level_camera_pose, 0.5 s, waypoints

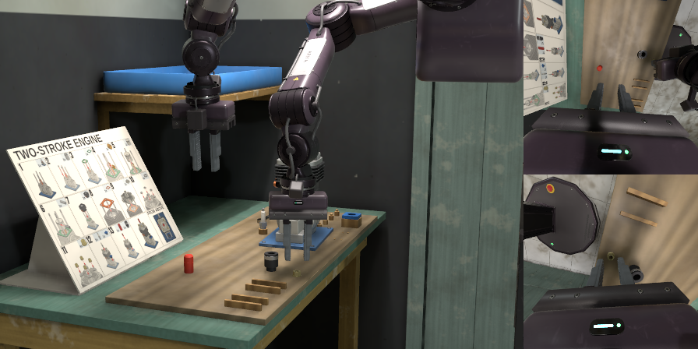R 70 418 1479, 0 100 0, -100 0 0, 25. L -106 242 1482, 3 99 11, 96 0 -29, 26. Base. Camera 475, 0 17 98, 100 0 0
R518605620500600500400500500025 L474561621503599511596500471026 B500500500

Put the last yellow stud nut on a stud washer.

R518609620500600500408500462025 L474560620
